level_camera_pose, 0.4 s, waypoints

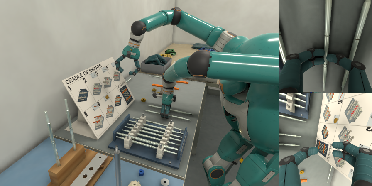R -70 330 920, -29 96 -4, -95 -28 13, 31, tips 0 -24 129, 12 23 131, -12 24 130. L 154 556 859, 1 100 0, 38 0 92, 3, tips 0 11 128, 12 -9 129, -12 -9 129. Base. Camera 554, 0 43 90, 100 -1 0
R482582480471596496405472513031t500500500i500500500m500500500 L538639465501600500538500592003t500500500i500500500m500500500 B500500500

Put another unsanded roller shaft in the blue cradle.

Rm500499500 L538637465501600500538500592000t500484488i500513492m500515492
